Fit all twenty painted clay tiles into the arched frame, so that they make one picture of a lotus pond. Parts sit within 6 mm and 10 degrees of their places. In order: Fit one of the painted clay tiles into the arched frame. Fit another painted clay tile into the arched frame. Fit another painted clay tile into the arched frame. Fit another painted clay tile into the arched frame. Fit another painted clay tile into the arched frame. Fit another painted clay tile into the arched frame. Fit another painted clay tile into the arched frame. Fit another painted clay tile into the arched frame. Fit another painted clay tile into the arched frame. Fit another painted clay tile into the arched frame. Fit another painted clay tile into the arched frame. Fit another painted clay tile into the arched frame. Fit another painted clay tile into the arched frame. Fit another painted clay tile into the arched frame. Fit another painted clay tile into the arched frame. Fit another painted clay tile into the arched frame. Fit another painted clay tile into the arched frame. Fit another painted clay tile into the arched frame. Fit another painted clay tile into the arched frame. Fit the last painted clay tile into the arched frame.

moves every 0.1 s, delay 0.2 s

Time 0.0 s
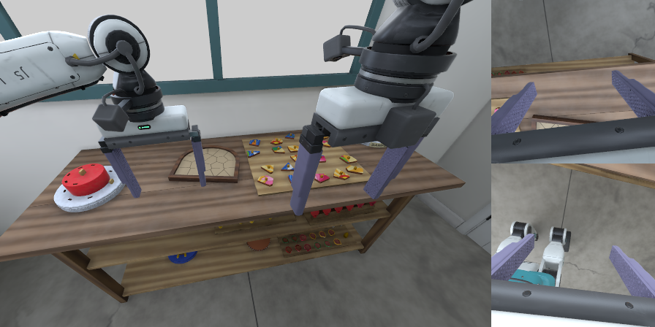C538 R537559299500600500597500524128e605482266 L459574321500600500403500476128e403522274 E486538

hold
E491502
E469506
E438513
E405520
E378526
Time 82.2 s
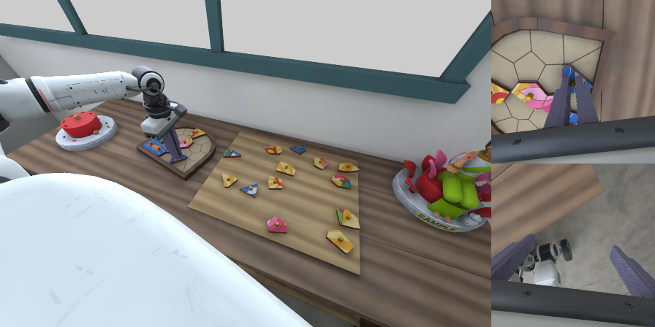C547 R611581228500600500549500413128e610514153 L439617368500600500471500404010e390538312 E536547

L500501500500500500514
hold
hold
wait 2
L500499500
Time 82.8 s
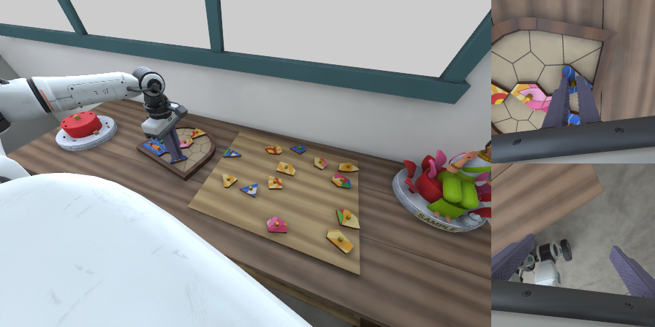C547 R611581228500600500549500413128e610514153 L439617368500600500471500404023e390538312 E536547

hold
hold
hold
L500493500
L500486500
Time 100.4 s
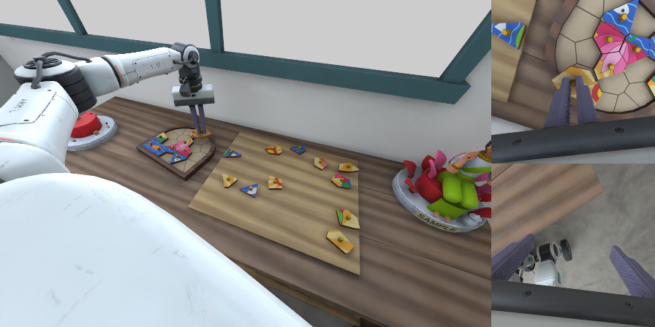C547 R611581228500600500549500413128e610514153 L458610394500600500401500486010e416538332 E536547

hold
hold
hold
L500504500
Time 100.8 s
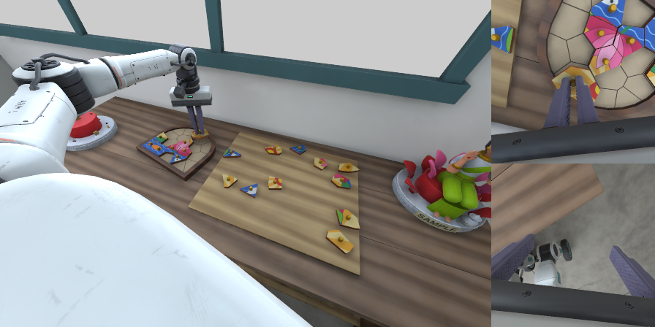C547 R611581228500600500549500413128e610514153 L456611395500600500400500493010e415538332 E536547

L500509500
L500512500
L500511500
L500508500
L500505501
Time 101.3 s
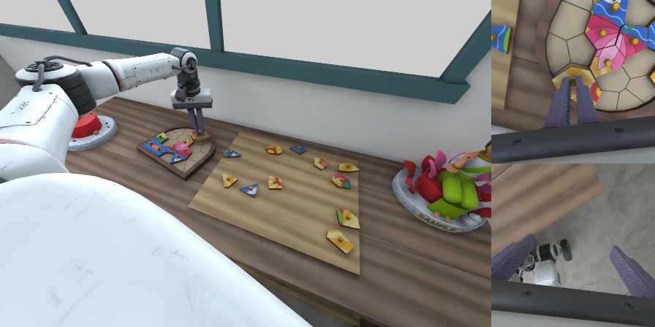C547 R611581228500600500549500413128e610514153 L456614395500600500400500493010e416539332 E536547

L500504501
L500503500
L500502500
hold
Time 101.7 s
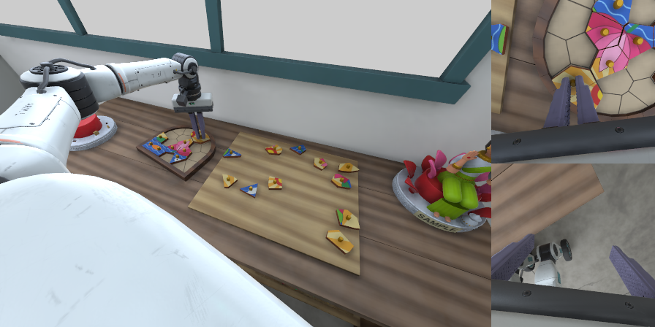C547 R611581228500600500549500413128e610514153 L456617395500600500400500493010e416540332 E536547

hold
L500501500500500500514
hold
hold
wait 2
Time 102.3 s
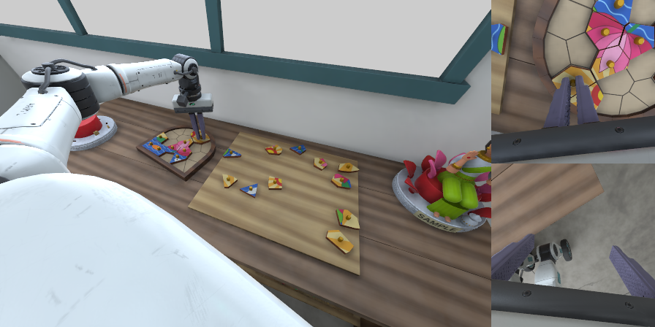C547 R611581228500600500549500413128e610514153 L456618395500600500400500493010e416540332 E536547

hold
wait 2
L500492500
L500485500
L503484496
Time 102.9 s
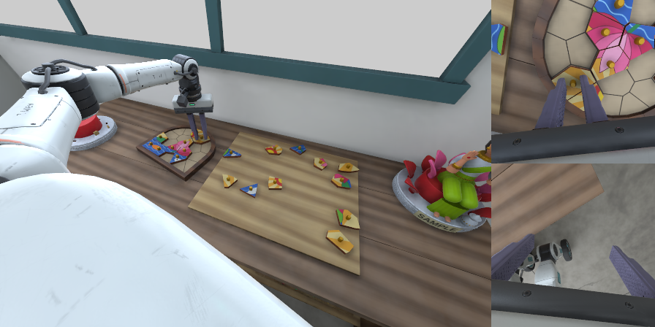C547 R611581228500600500549500413128e610514153 L456618395500600500400500493024e416541332 E536547

L508486490
L515489481
L521492473
L527495466e494495498
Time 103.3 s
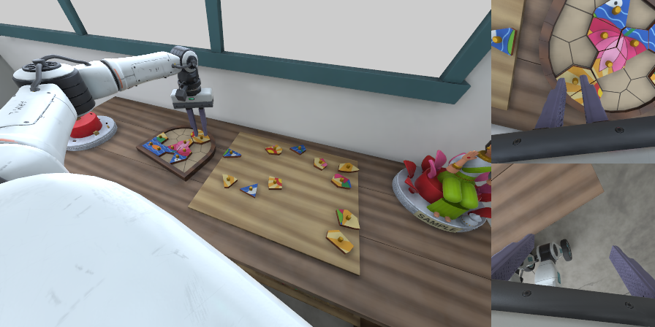C547 R611581228500600500549500413128e610514153 L458612393500600501400500493024e415539332 E536547

L532497461
L533500457
L533500457
L534500458
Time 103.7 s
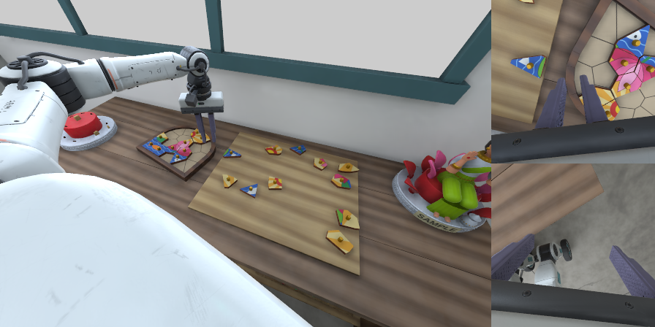C547 R611581228500600500549500413128e610514153 L467609381500600501400500493024e412537330 E536547

L534501457
L534502457e515499508
L533503458e518499508
L533504458e521500509
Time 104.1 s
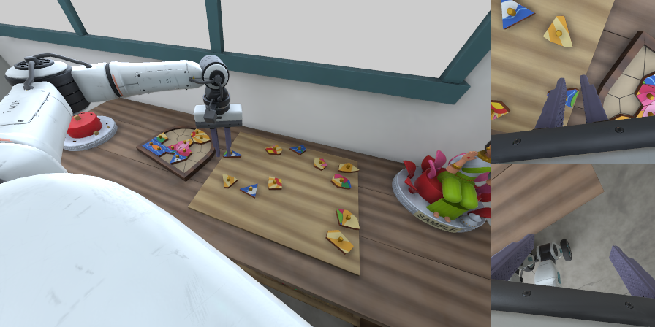C547 R611581228500600500549500413128e610514153 L484609360500600501400500493024e414538331 E536547

L532506459
L527506467
L521506475
L513505483
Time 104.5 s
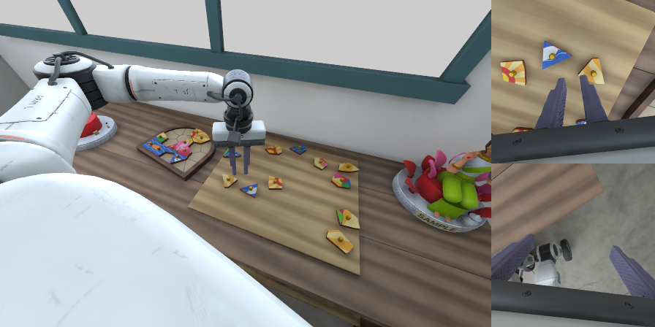C547 R611581228500600500549500413128e610514153 L498611342500600501400500493024e424537335 E536547

L507504490
L504502496
hold
hold
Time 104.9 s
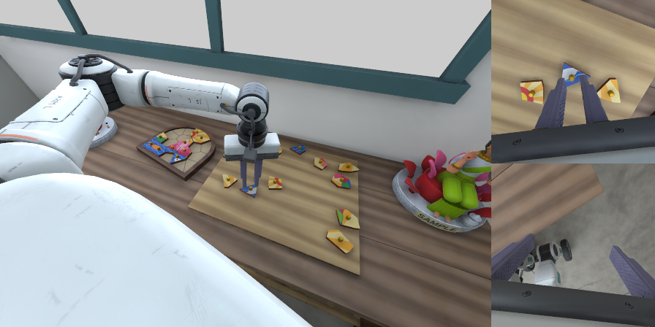C547 R611581228500600500549500413128e610514153 L504613334500600501400500493024e430539337 E536547

hold
L499504500
L500509500
L500511500
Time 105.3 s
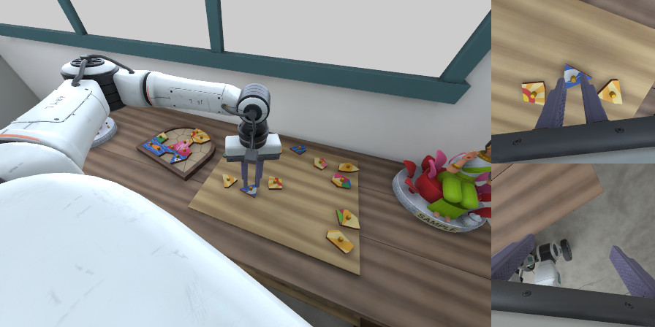C547 R611581228500600500549500413128e610514153 L505613333500600500400500493024e430539337 E536547

L500510501
L500507500
L500503500500500500483
L500502500
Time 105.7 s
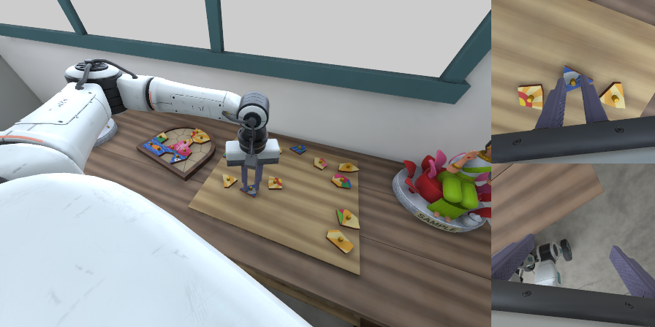C547 R611581228500600500549500413128e610514153 L505618333500600500400500493024e431541337 E536547

L500503500
hold
hold
hold
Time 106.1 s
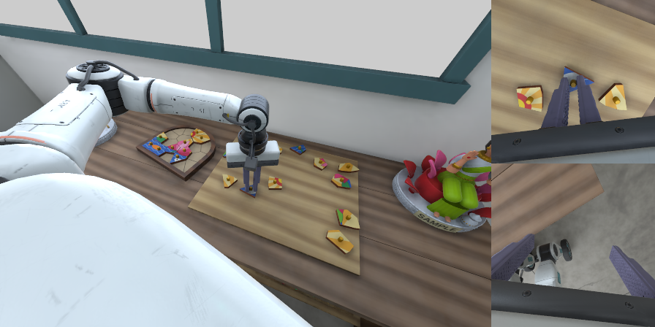C547 R611581228500600500549500413128e610514153 L505619333500600500400500493010e431541337 E536547

hold
L500500500500500500496
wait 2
L500494500
L499487500
L498483501500497500500
L496482502500493500500
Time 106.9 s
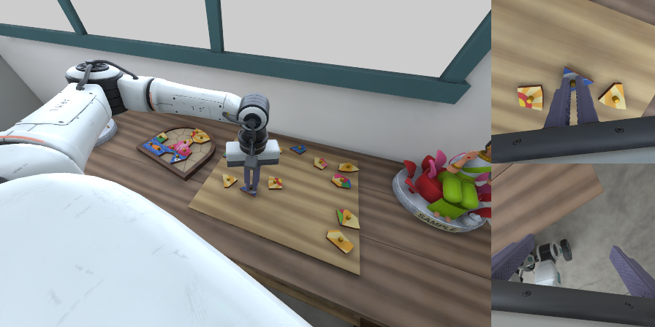C547 R611581228500600500549500413128e610514153 L505617333500600500400500493010e431541337 E536547

L492484504500488500500
L488487505499484500500
L484490506499482500500
L482492508500482500500
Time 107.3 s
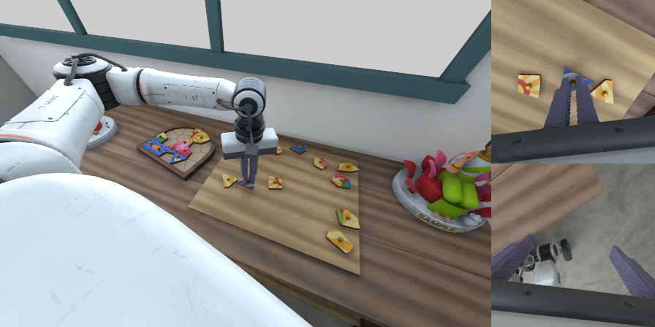C547 R611581228500600500549500413128e610514153 L502610335500600500402500479010e428538337 E536547

L481495508500482500500e481495494
L480498508500482501500
L480500508500482501500
L480501508500482500500
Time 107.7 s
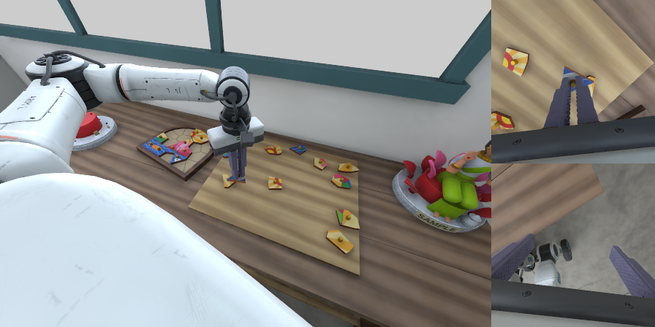C547 R611581228500600500549500413128e610514153 L495607337500600500410500456010e420537334 E536547

L481500508500482500500
L481500508500482500500
L481500508500482501500
L481500508500482501500
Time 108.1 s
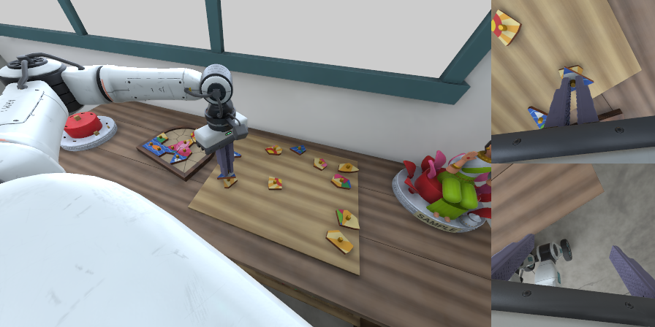C547 R611581228500600500549500413128e610514153 L486607341500600500428500431010e412537330 E536547

L480500509501482500500
L480500509501482500500
L481500508500482500500
L481500508500482500500
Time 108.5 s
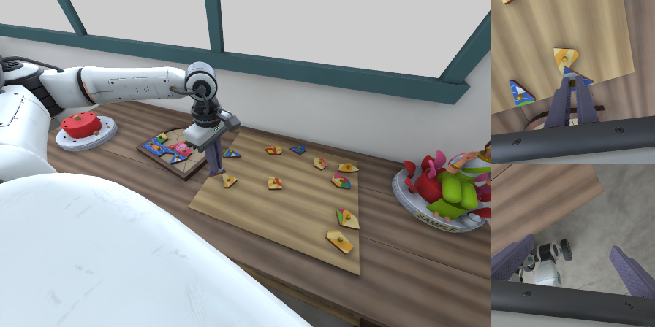C547 R611581228500600500549500413128e610514153 L477607345500600500450500413010e405537326 E536547

L480500508500482500500
L480500508500482500500
L481500508500482500500
L481500508500482501500
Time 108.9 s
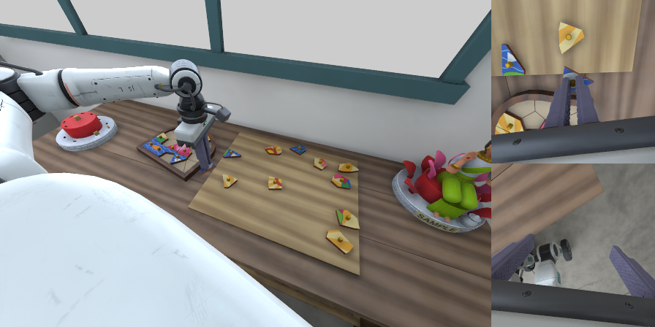C547 R611581228500600500549500413128e610514153 L468607349500600500476500403010e399537322 E536547

L481500508500482501500
L480500508500482500500
L480500508500482500500
L481500508500482500500
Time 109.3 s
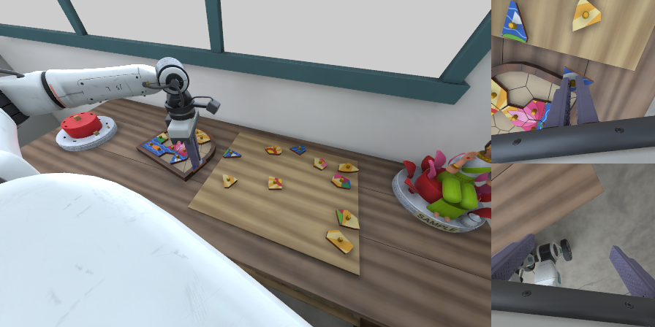C547 R611581228500600500549500413128e610514153 L460607352500600500504500400010e395537317 E536547

L481500508500482500500
L481501508500482500500
L481504508501481500500
L482506508501482500500
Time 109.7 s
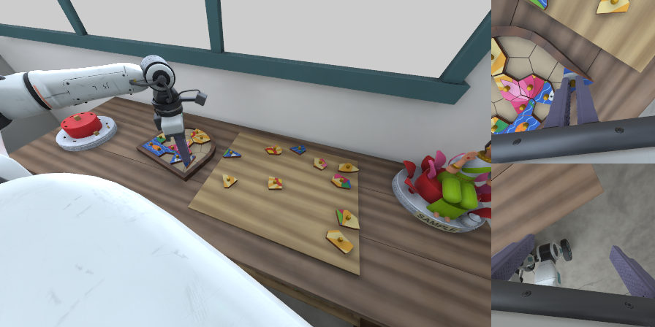C547 R611581228500600500549500413128e610514153 L451608356500600500531500405010e390537313 E536547

L485506507500482500500
L488505505500483501500
L492505503500488501500
L496504502500493500500
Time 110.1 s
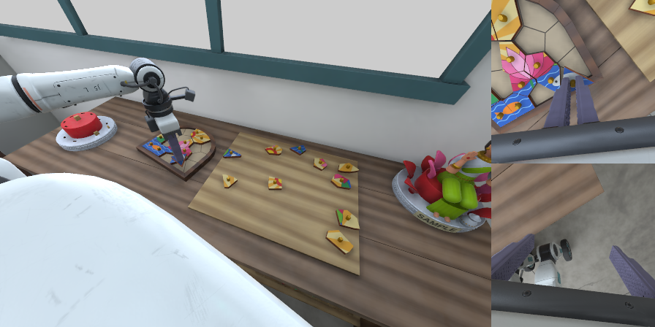C547 R611581228500600500549500413128e610514153 L444610359500600500557500418010e388537310 E536547

L498502501
L499500500500499500500
hold
hold
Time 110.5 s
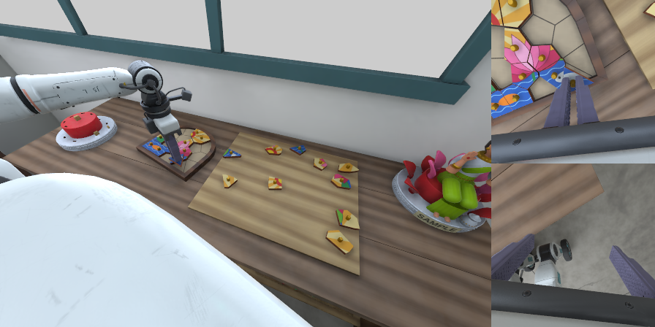C547 R611581228500600500549500413128e610514153 L442611360500600500564500423010e387537309 E536547

L501505499
L502510499
L501511499
L500510500
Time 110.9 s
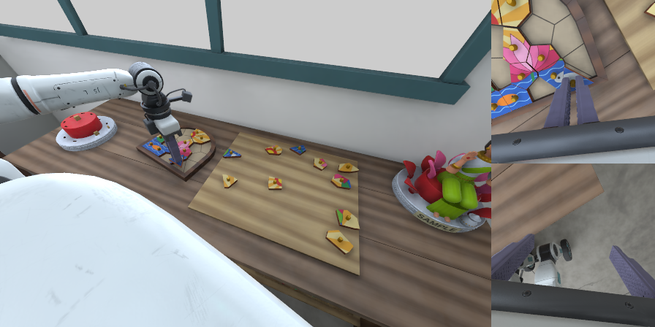C547 R611581228500600500549500413128e610514153 L442613359500600500564500423010e387537309 E536547

L500509500
L500506500
L499504500
L499503500
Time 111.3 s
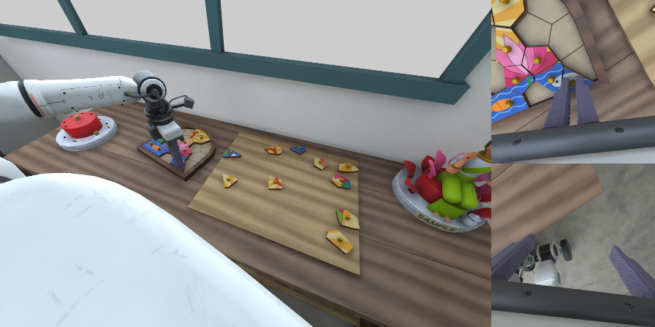C547 R611581228500600500549500413128e610514153 L443617359500600500564500423010e388537310 E536547

L499502500
hold
hold
L500500500500499500514
hold
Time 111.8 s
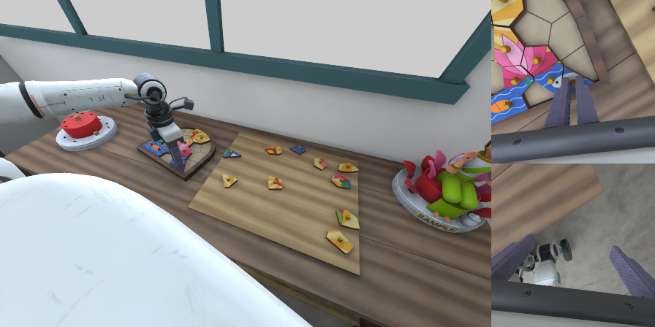C547 R611581228500600500549500413128e610514153 L442618359500600500564500423010e388537310 E536547

hold
hold
hold
hold
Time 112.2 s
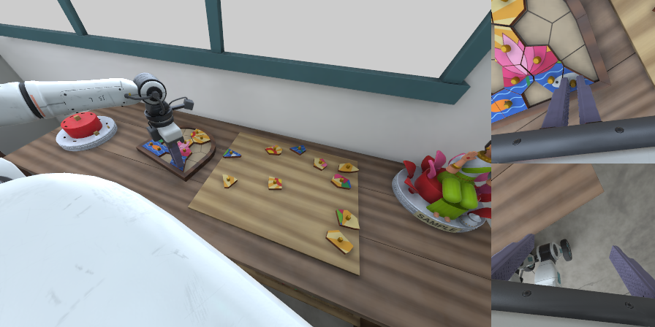C547 R611581228500600500549500413128e610514153 L442618359500600500565500424013e388537310 E536547

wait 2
L500493500
L501486500
L504484502
L510486504
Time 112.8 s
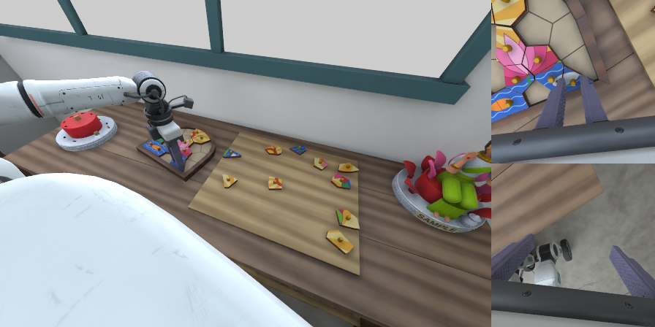C547 R611581228500600500549500413128e610514153 L442617359500600500565500424024e388537310 E536547

L519489507
L528492509
L536496512
Re500501500 L542498514e530498528
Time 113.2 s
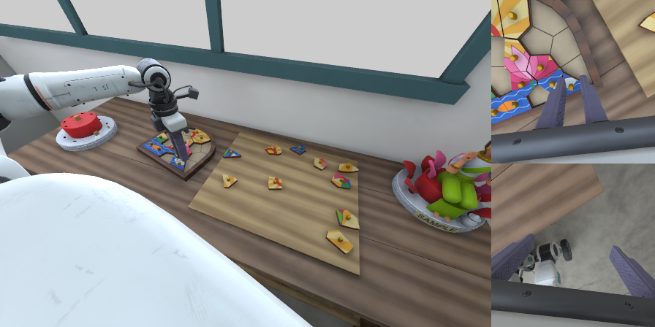C547 R611581228500600500549500413128e610514153 L449610362500600500565500424024e390537313 E536547

L544501515
L544502516
L543506514
L541506514
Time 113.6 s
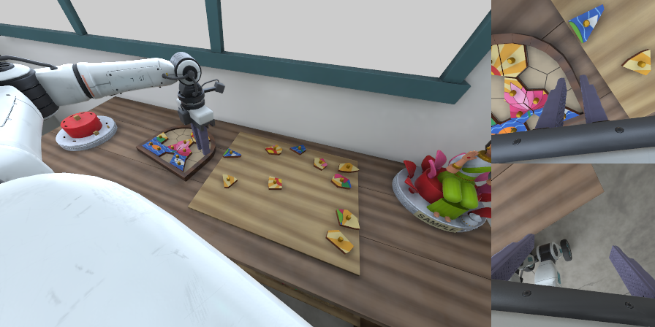C547 R611581228500600500549500413128e610514153 L467609368500600500565500424024e403537325 E536547

L535506512
L527506510
L517505506
L509503504
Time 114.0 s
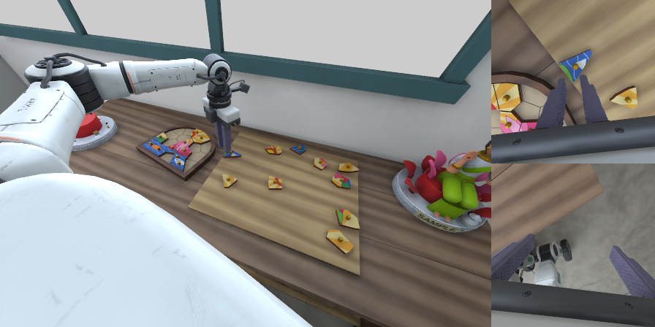C547 R611581228500600500549500413128e610514153 L482612373499600499565500424024e419538333 E536547

L504502502
hold
L500500500
hold
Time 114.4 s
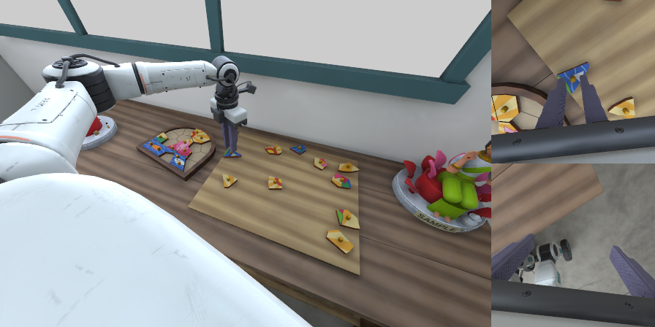C547 R611581228500600500549500413128e610514153 L487614375500600500565500424024e424539335 E536547

L500500500
L500504500
L500508499
L500511499
L500511500
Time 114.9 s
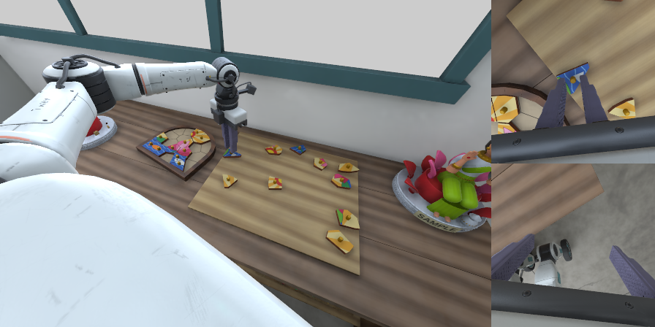C547 R611581228500600500549500413128e610514153 L487615375500600500565500424024e424539335 E536547

L500507500
L500502500500501500484
L500502500
L500503500
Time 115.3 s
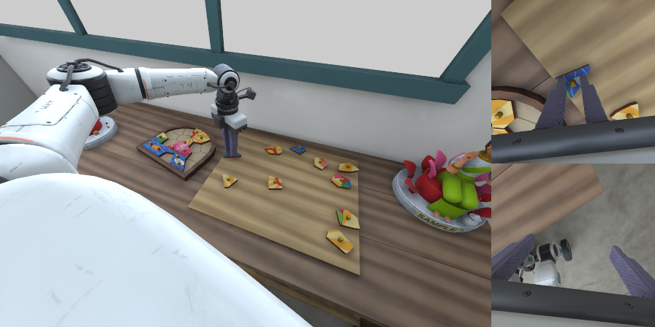C547 R611581228500600500549500413128e610514153 L487618375500600500565500424024e424541335 E536547

hold
hold
L500500500500500500496
hold
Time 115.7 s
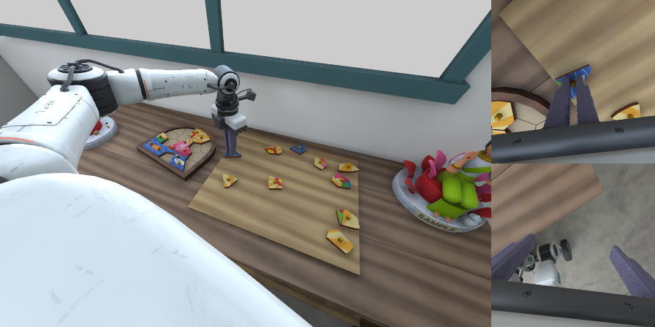C547 R611581228500600500549500413128e610514153 L487619375500600500564500423010e424541335 E536547

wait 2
L500494500
L500487500
L499483499500502500500
L497482498500506500500
L493484497500512500500
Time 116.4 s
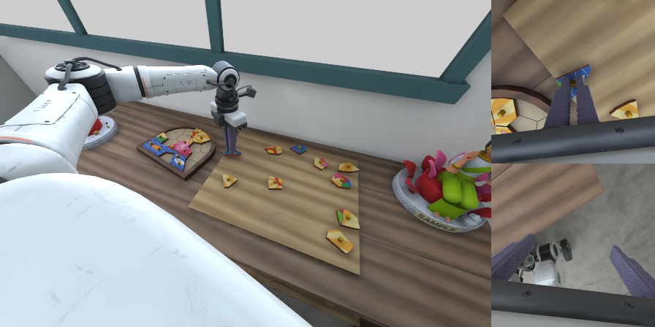C547 R611581228500600500549500413128e610514153 L487616375500600500564500423010e424540335 E536547

L490487497500516500500
L487489496500517500500
Re500500501 L485491494499517500500e486494494
L485495494499518500500
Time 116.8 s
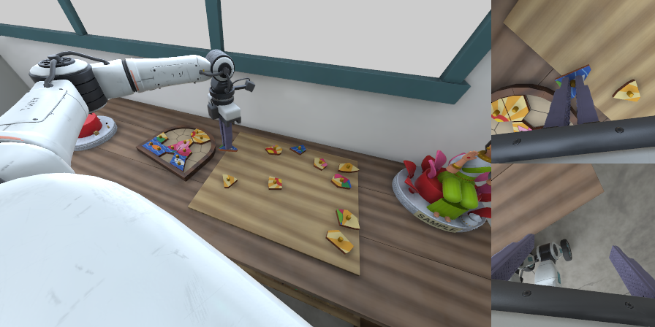C547 R611581228500600500549500413128e610514153 L484609373500600500548500412010e421538334 E536547

L485499494500518500500
L484500494500517500500
L484500494500517500500
L485500494499517500500
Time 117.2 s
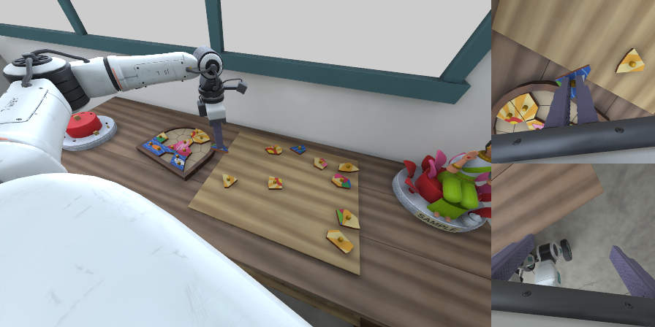C547 R611581228500600500549500413128e610514153 L477607371500600500523500403010e414536331 E536547

L485500494499518500500
L485500494500518501500
L485500493500517501500
L484500494500517500500
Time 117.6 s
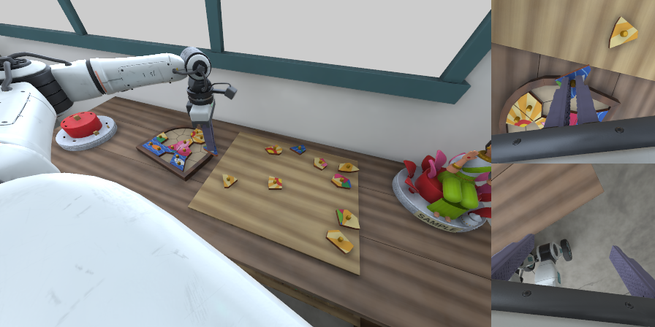C547 R611581228500600500549500413128e610514153 L470607368500600500496500400010e408537328 E536547

L484500494500517500500
L484500494500518500500
L485500494500518500500
L485501494499517500500
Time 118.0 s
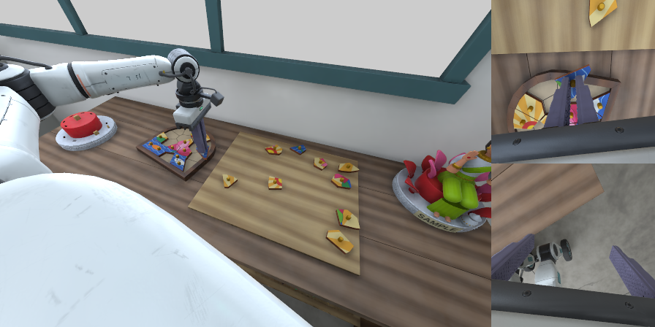C547 R611581228500600500549500413128e610514153 L464607366500600500473500404010e402537324 E536547

L485502494499517500500
L485504494500518500500
L485505494500518500500
L487506495500517500500
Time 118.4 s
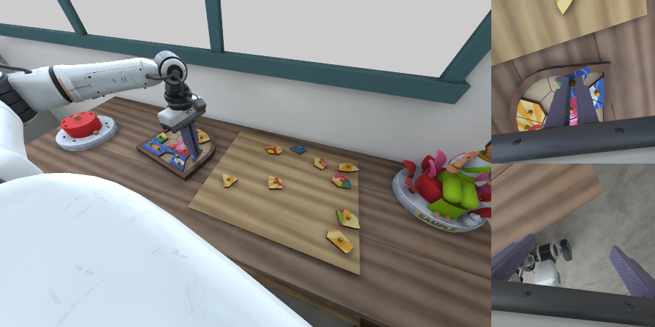C547 R611581228500600500549500413128e610514153 L457608363500600500445500417010e397537319 E536547

L491506497500516500500
L494505498500512501500
L496503499500507501500
L499502499500503500500
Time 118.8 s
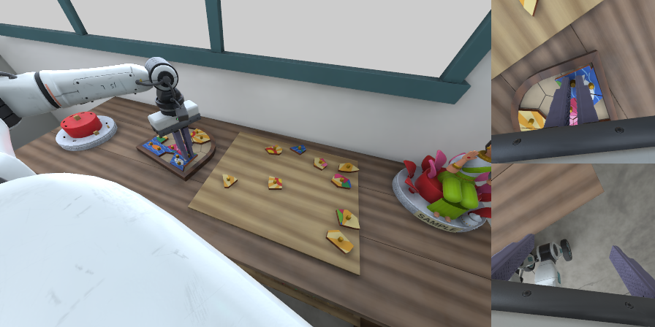C547 R611581228500600500549500413128e610514153 L452610361500600500426500433010e392537315 E536547

hold
L500500500
hold
L500501500
L500505500
L500509500
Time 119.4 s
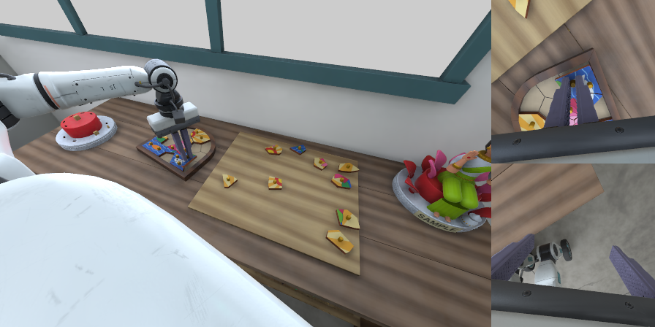C547 R611581228500600500549500413128e610514153 L451611361500600500423500436010e392537315 E536547

L500511500
L500510500
L499508500
L499506500
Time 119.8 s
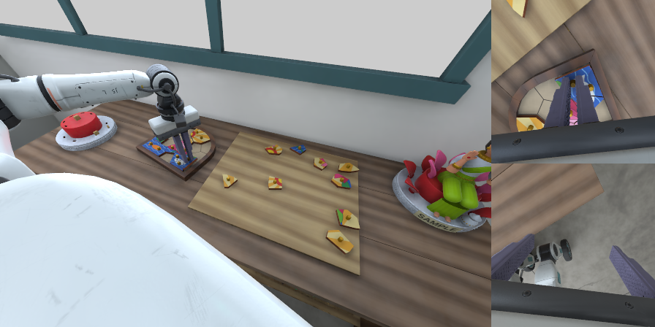C547 R611581228500600500549500413128e610514153 L451614361500600500423500436010e392538315 E536547

L499505499
L500503499
hold
hold
